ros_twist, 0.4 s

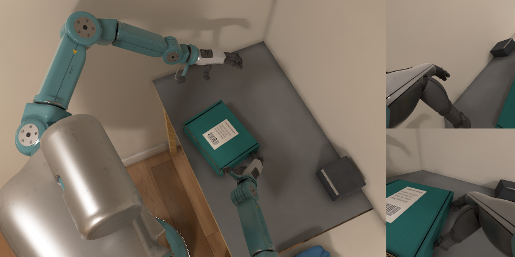R 521 -75 38, 10 56 -82, 98 -19 0, 90, tips 15 -6 124, 21 100 125, 4 99 126. L 649 169 247, 35 -24 -91, -75 51 -43, 96, tips 15 15 121, 21 -109 123, 4 -109 124. Base. Camera 89 -273 1254, 30 32 -90, 73 -68 0

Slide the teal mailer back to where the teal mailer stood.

right_twist: {linear: {x: 0.009, y: 0.066, z: 0.000}, angular: {x: 0.00, y: 0.00, z: -0.10}}
right_gripper: {position: 0.090}
right_thumb: {thumb_x: 0.002, thumb_y: -0.001, thumb_z: -0.001}
right_index: {index_x: 0.000, index_y: 0.000, index_z: 0.000}
right_middle: {middle_x: 0.000, middle_y: 0.000, middle_z: 0.000}
left_twist: {linear: {x: 0.000, y: 0.000, z: 0.000}, angular: {x: 0.00, y: 0.00, z: 0.00}}
left_gripper: {position: 0.096}
left_thumb: {thumb_x: 0.000, thumb_y: 0.000, thumb_z: 0.000}
left_index: {index_x: 0.000, index_y: 0.000, index_z: 0.000}
left_middle: {middle_x: 0.000, middle_y: 0.000, middle_z: 0.000}
cmd_vel: {linear: {x: 0.000, y: 0.000}, angular: {z: 0.000}}
